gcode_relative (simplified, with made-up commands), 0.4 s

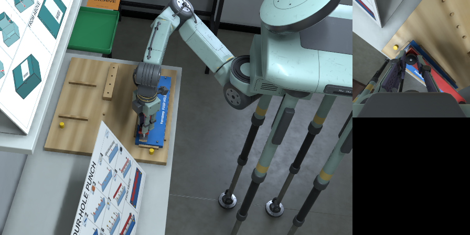R 555 155 946, 0 0 -100, 71 -70 0, 26. Base. Camera 483 1234 2311, -2 -64 -77, -99 -9 10

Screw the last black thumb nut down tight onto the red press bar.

G91 G1 X-0.4 Y-0.7 Z-0.3 A0.0 B0.0 C-50.1 S20.0
